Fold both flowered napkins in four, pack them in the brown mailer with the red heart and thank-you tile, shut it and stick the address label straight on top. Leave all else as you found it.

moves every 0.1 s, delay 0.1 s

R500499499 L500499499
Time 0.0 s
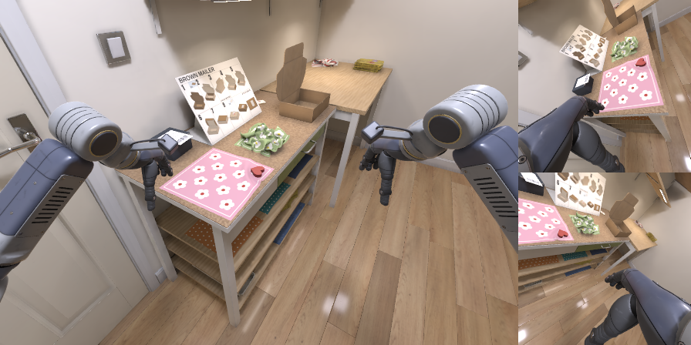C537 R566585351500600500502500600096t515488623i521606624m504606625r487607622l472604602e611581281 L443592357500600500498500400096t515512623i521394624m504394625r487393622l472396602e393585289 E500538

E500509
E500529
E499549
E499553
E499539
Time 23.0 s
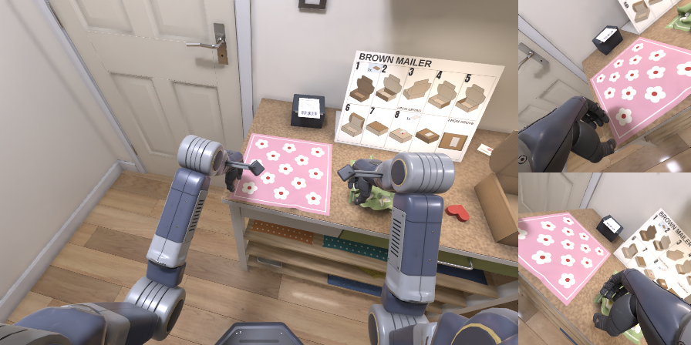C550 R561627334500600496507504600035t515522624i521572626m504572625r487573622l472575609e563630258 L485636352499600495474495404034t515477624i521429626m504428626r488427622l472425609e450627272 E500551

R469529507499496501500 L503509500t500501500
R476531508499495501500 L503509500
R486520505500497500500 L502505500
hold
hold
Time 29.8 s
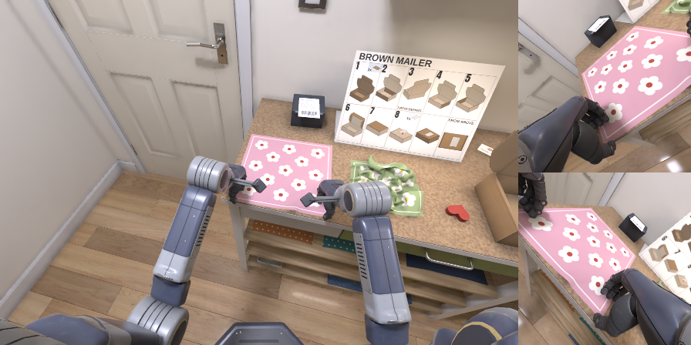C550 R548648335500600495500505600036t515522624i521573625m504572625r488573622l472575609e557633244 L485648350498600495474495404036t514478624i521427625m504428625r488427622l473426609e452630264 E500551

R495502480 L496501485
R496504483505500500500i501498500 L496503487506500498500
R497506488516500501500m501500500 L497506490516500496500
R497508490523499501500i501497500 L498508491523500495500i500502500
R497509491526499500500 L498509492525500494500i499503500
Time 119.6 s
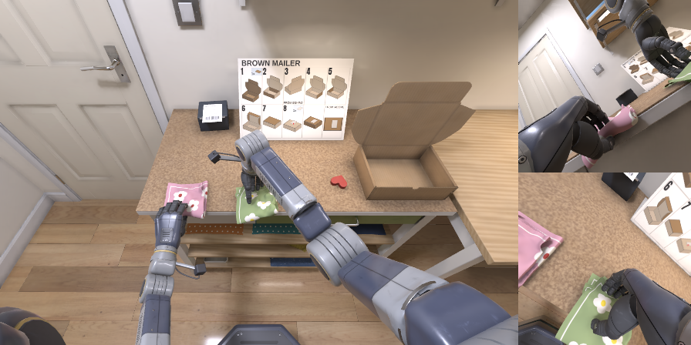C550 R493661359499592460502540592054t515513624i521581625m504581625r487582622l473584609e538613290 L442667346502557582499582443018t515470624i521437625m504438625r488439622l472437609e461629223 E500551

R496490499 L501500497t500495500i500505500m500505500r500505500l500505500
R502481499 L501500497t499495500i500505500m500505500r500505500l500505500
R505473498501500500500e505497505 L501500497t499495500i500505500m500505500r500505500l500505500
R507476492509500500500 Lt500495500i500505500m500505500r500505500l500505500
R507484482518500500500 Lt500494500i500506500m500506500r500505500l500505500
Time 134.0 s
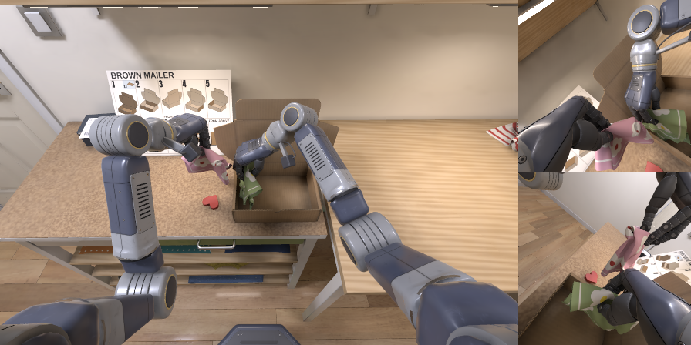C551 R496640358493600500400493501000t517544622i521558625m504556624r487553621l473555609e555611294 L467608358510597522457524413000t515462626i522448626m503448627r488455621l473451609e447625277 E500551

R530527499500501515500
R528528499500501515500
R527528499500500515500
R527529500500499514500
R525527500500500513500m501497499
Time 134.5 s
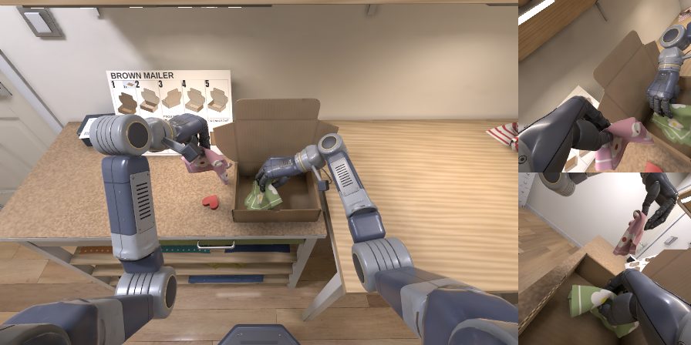C550 R508654358467594500406467502000t517544622i521558625m504556624r487553621l473555609e560618286 L467608358510597522457524413000t515462626i522448626m503448627r488455621l473451609e447625278 E500551

R514515499500500508500t500506498i499493498m501498500r500501500l500501500
R502503498t499497500i500498499m500502500r500505500l499505500
R497498499501500500500t498491502i500502500m500504501r500508500l500506500
R497498499t498489502i500504500m500505501r500508500l500506500
R500498499t499489502i500507501m500506501r500507500l500507500
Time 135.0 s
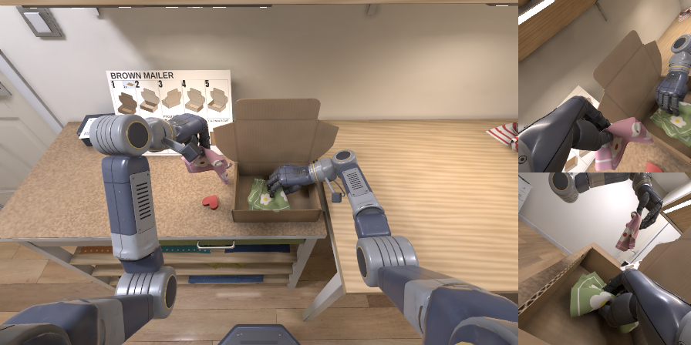C550 R515663358452588501412452501002t516540623i521557625m504558625r487557621l472559609e562617287 L467608358510597522457524413000t515462626i522448626m503448627r488455621l473451609e447625278 E500551

R504497499500500498500i500504500m500504500
R508494499500500490500t500495500i500504500m500504500r500504500l500506500
R509488499500500482500
R507476499500500480500t500496500i500504500m500503500r500504500l500504500
R505466498500502482500i500504500m500503500l500503500
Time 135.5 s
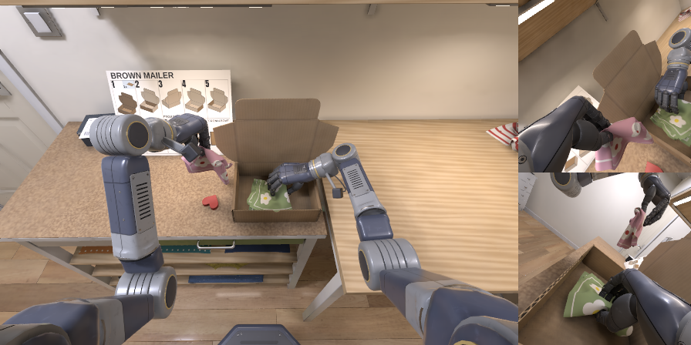C550 R519660358466594501406466501021t515529624i521565625m504565625r487565621l473567609e563617286 L467608358510597522457524413000t515462626i522448626m503448627r488455621l473451609e447625278 E500551

R505461498500511489500t500496500i500504500m500504500r500504500l500504500
R508460497500521498500
R516463496501526502500
R523467495501527502500
R529471493501526501500
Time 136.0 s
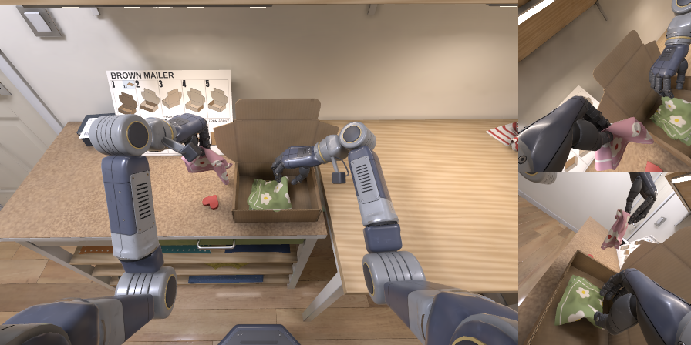C550 R524641358482598506406481528030t514524624i521569625m504569626r487570621l472572609e565621279 L467608358510597522457524413000t515462626i522448626m503448627r488455621l473451609e447625278 E500551

R532475493501526501500
R533478493500526502500
R534479493500526502500
R534479493501526501500
R534479493501526501500
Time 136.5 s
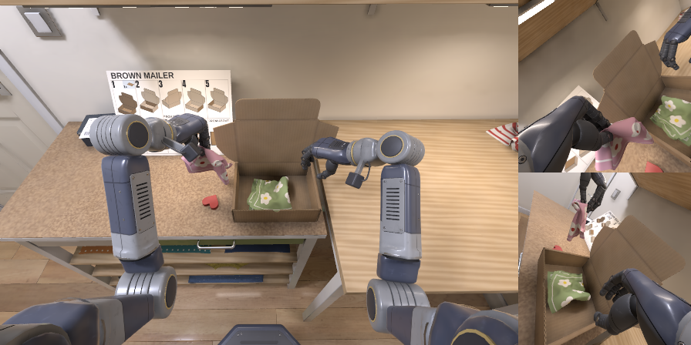C550 R542627354485597516432478570030t514524624i521569625m504569626r487570621l472572609e564627268 L467608358510597522457524413000t515462626i522448626m503448627r488455621l473451609e447625278 E500551

R534479493501526501500
R531480493500524501500
R519487495500515501500
hold
hold
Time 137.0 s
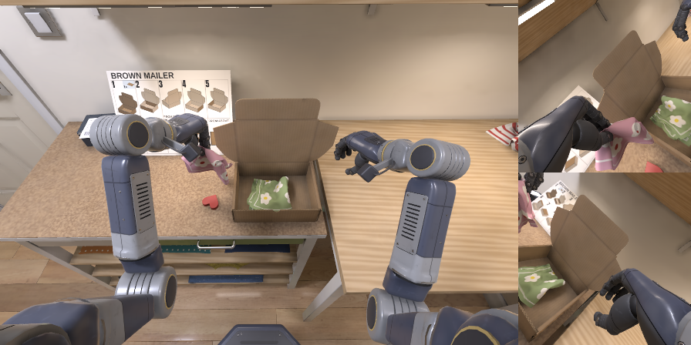C550 R558617351491597523468475591030t514524624i521569625m504569626r487570621l472572609e564628264 L467608358510597522457524413000t515462626i522448626m503448627r488455621l473451609e447625278 E500551

hold
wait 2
R499499499
R498499499
hold
hold
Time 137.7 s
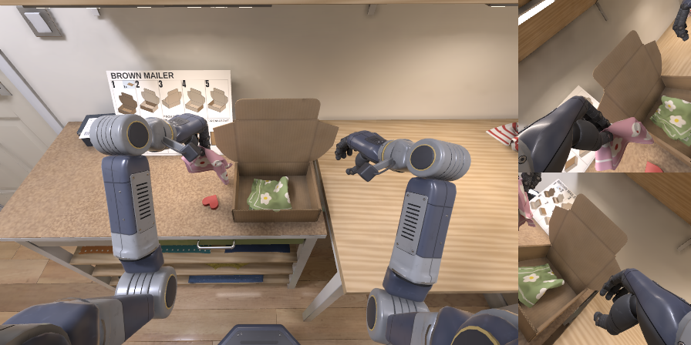C550 R558617351491597523468476592030t514524624i521569625m504569626r487570621l472572609e564628264 L467608358510597522457524413000t515462626i522448626m503448627r488455621l473451609e447625278 E500551

hold
L521502500499509501500
L543505501498518503500
R501500499 L552506501498521504500
L552506501498521504500
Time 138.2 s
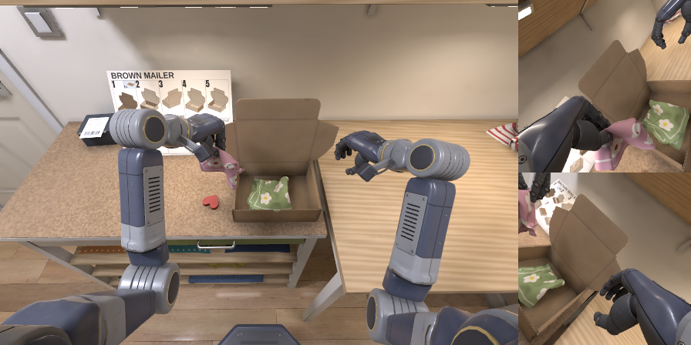C550 R558617351491597523468476592030t514524624i521569625m504569626r487570621l472572609e564628264 L476609358511598519445522419000t515462626i522448626m503448627r488455621l473451609e448624280 E500551

L552505501498521503500
L551505501498520503500
L550505501498520503500
L550506502498521503500
L551506502498521503500
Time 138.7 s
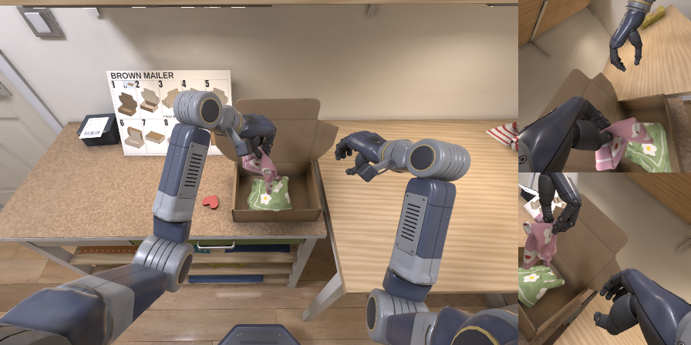C550 R558617351491597523468476592030t514524624i521569625m504569626r487570621l472572609e564628264 L504613358510599510417514446000t515462626i522448626m503448627r488455621l473451609e454617289 E500551

L550508501498520503500
L546516502498520503500
L542525504498521502500
L534534505498521502500
L523540505499519502500
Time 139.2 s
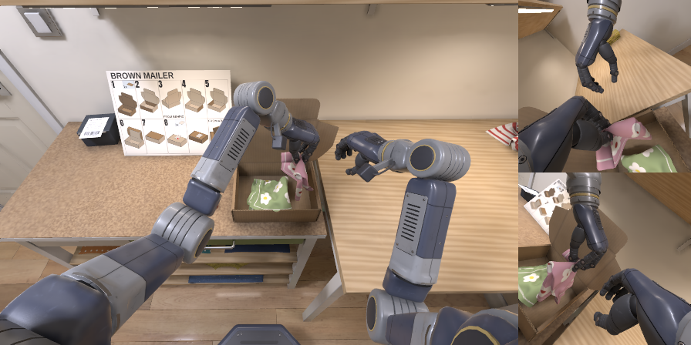C550 R558617351491597523468476592030t514524624i521569625m504569626r487570621l472572609e563628264 L533623360505600502401505487000t514462626i522448626m503448627r488455621l473451609e465605299 E500551

L501536503500511496500
L481527500500504490500
L471524499501500488500
L471523499501499488500
L473524498500500488500
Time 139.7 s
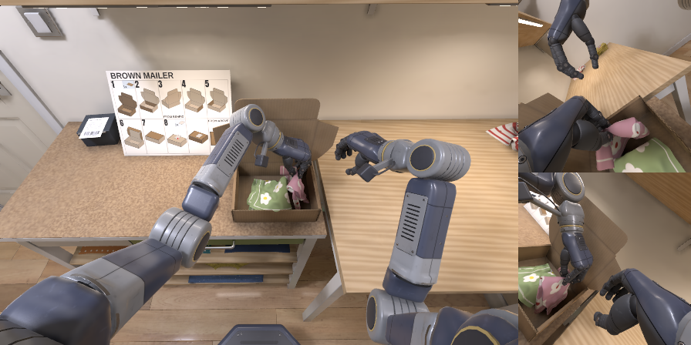C550 R558617351491597523468476592030t514524624i521569625m504569626r487570621l472572609e563628264 L531639361515599500401515502000t514462626i522448626m503448627r488455621l473451609e463607298 E500551

L475525498500500488500
L475526499500500488500
L475526499500500488500
L475526499500500488500
L478524499500500489500
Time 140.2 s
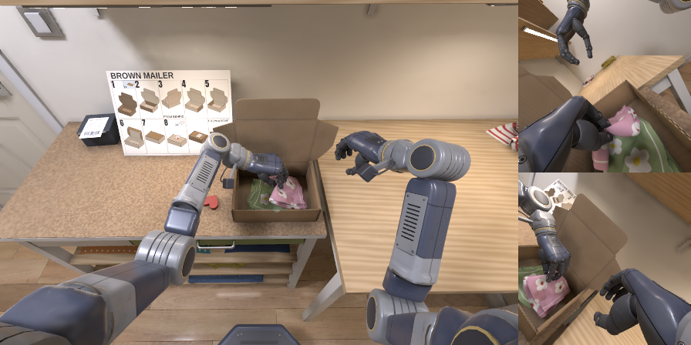C550 R558617351491597523468476592030t514524624i521569625m504569626r487570621l472572609e563628264 L518653361537593500407537501000t514462626i522448626m503448627r488455621l473451609e456615291 E500551

L487514498500500494500t502483494i499508497m501505497r500497500l499498500
L497503498t501491497i499503498m501502498r500494500l499495500
L502498499t501503499i500490501m501493499r499483502l500487500
L503497499t501497499i500496500m501498499r500493501l500495500
L500498499t501505499i500486499m501490499r500491500l500491500
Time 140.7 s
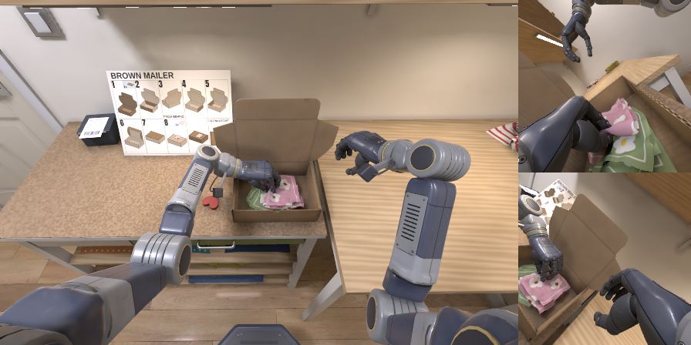C550 R558617351491597523468476592030t514524624i521569625m504569626r487570621l472572609e563628264 L513659361547588499412547501003t514464625i521447626m504445626r487444622l472443609e453616291 E500551

L496497499500500501500t500501499i500492500m500498499r500500499l500499500
L492494499500500509500t500509500i500489499m500492500r500491500l501492500
L490488499500500518500t500502500i500498499m500499500r500497500l500497500
L492476499500500521500t500508500i500495499m500493500r500492500l500492500
L495466498500498518500t500503500i500498500m500497500r500497500l500496500
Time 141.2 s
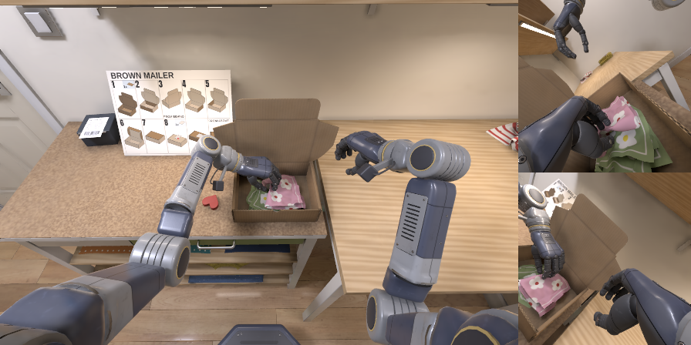C550 R558617351491597523468476592030t514524624i521569625m504569626r487570621l472572609e564628264 L509655361530595500405530501017t515469624i521437625m504437625r488437622l472436609e453616291 E500551

L496464498499489511500t500511500i500490500m500489500r500489500l500489500
L493466497498479505500t500517500i500483500m500483500r500488500l500483500
L486471495497474502500t500521500i500480500m500480500r500483500l499480500
L480476494497473501500t500515500r500486500l500486499
R499499499 L474482492498473501500r500490500
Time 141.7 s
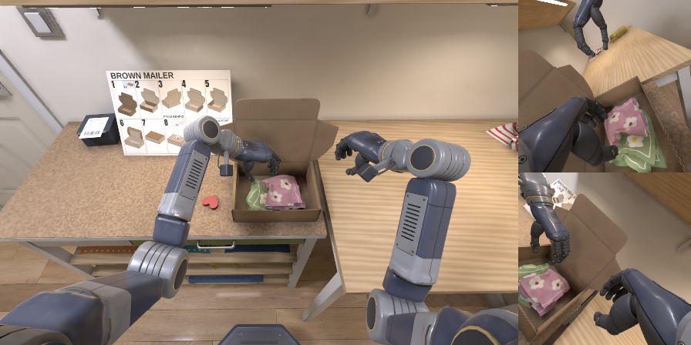C550 R558617351491597523468476592030t514524624i521569625m504569626r487570621l472572609e563628264 L505639360515599502404515474051t515486625i521420626m504419625r488423622l472416610e452619287 E500551

L471487491498473501500r500495500
L470491491497473501500
L469494491497473502500
L469496490498473502500
L469499489498473502500
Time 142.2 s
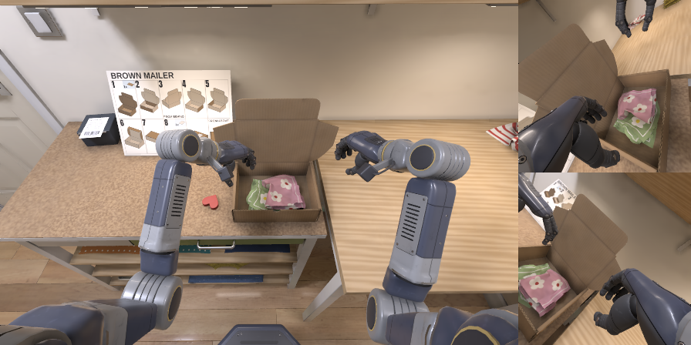C550 R558617351491597523468476592030t514524624i521569625m504569626r487570621l472572609e564628264 L489633357510599505430510429066t515494625i521413626m504413625r487413622l473414610e449626275 E500551

L470503487498474502500
L472507486498474502500
L475513486498474502500
L478518487497473501500
L481523490497473501500
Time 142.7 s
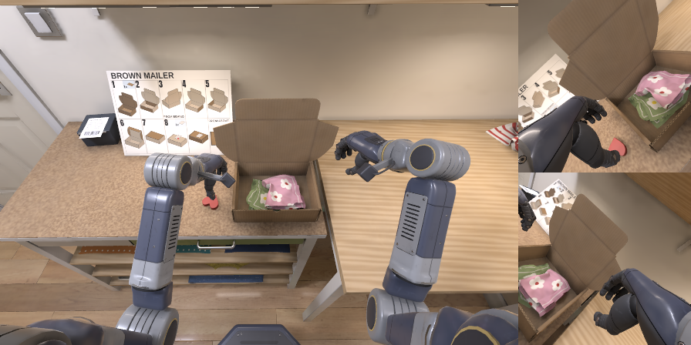C550 R558617351491597523468476592030t514524624i521569625m504569626r487570621l472572609e564628264 L471637350504600505479505402066t515494625i521413626m504413625r487413622l473414610e448631262 E500551

L484527494498474502500
L490529500498474502500
L495528505498475502500
L498517505499485502500
L500505501500495501500
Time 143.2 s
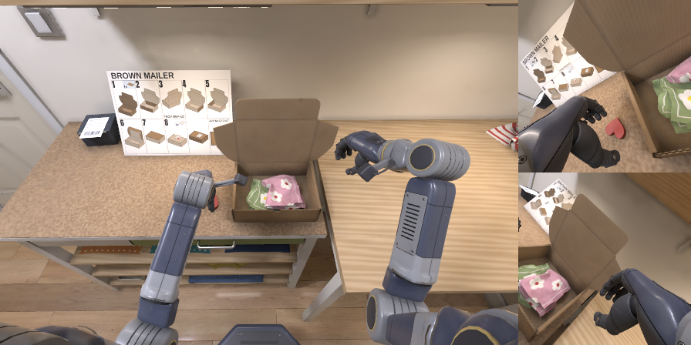C550 R558617351491597523468476592030t514524624i521569625m504569626r487570621l472572609e564628264 L465651350499600501526501403066t515494625i521413626m504413625r487413622l473414610e449632255 E500551

hold
hold
L499499499
hold
L499507504t500497500i500501500m500501500r500501500l500497499
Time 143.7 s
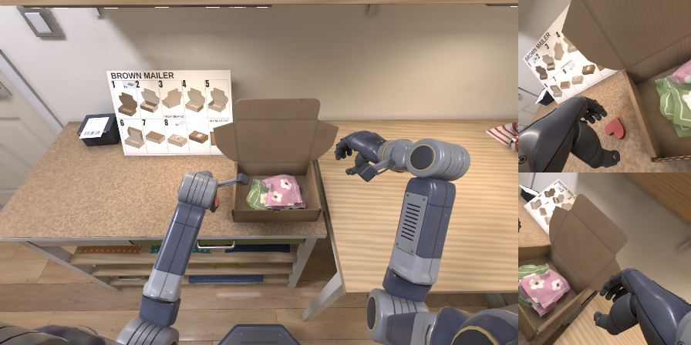C550 R558617351491597523468476592030t514524624i521569625m504569626r487570621l472572609e564628264 L465652350499600501528502404066t515494625i521413626m504413625r487413622l473414610e449632255 E500551

L499522512500501499500t501492500i500503500m500502500
L498527513t500499500i500501500m500501500r500503500l499499499
L499523507t500495500i500503500m500502500r500502500
L500516501t499500500i500501500m500501500r500503500l499501499
L500510498t500494500i500502500l499500499
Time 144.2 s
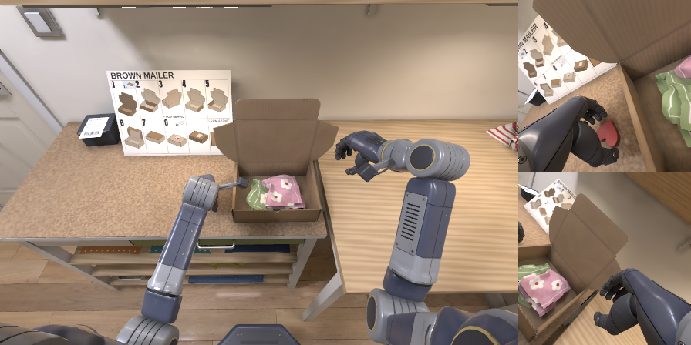C550 R558617351491597523468476592030t514524624i521569625m504569626r487570621l472572609e564628264 L465662354500600501527501404060t515490625i521415626m504414625r488415622l473415610e449632256 E500551

L500505498t500501500i500502500m500503500r500502500l499496498
Lt500497500m500501500l499497498
Lt500502500i500501500m500502500l499497498
Lt500499500i500503500m500503500r500503500l499496498
Lt500497500i500502500m500501500l499500498
Lt500499500i500502500m500503500l499494498
